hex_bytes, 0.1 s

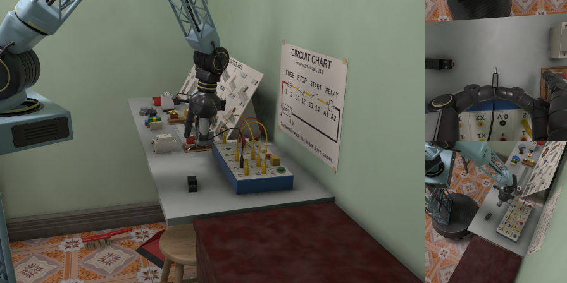R -45 486 1336, -15 99 1, -13 -2 99, 3, tips 0 -16 159, 30 95 176, 0 10 161, -30 95 176. Camera 565, 0 34 94, 100 0 0

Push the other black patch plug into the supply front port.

7A580A7B08046BD6FCFFF800800800800800800800800800800800800
